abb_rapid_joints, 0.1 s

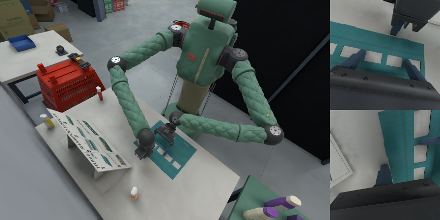R joints 85 15 -95 77 -94 83 -19, 877 71 13, 0 0 -100, -99 16 0, 0. L joints 79 44 -96 118 34 -68 78, 783 101 17, 66 -11 -74, -16 -99 0, 110. Torso joints 594. Base. Camera 1187 278 891, -59 -26 -76, -53 84 12
T_ROB_R: MoveAbsJ [85.0,15.3,-94.7,76.8,-94.1,82.7,-19.0], vmax, fine, tool0;
T_ROB_R: g_MoveTo 0.0;
T_ROB_L: MoveAbsJ [79.0,43.7,-96.2,118.0,34.0,-68.3,78.2], vmax, fine, tool0;
T_ROB_L: g_MoveTo 110.0;
Set_torso [594.2];
Set_base [0.0,0.0,0.0];

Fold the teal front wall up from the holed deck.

T_ROB_R: MoveAbsJ [84.6,15.4,-94.9,77.3,-94.4,82.4,-18.5], vmax, fine, tool0;
T_ROB_L: MoveAbsJ [78.3,43.5,-96.5,117.5,33.5,-67.8,78.3], vmax, fine, tool0;
Set_base [-0.2,0.0,0.0];
